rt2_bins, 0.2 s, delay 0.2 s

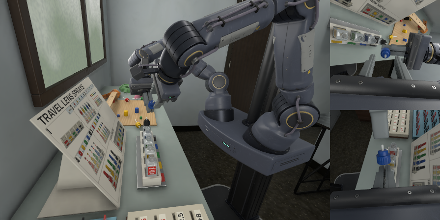R 501 -20 191, 0 73 -68, 100 0 0, 2. L 502 36 249, 0 -69 -73, 1 -73 69, 43. Base. Camera 678 508 410, -38 -85 -37, -92 39 6

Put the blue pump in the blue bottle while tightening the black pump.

0 128 127 127 128 128 128 255 128 128 128 128 128 128 155 128 128 128
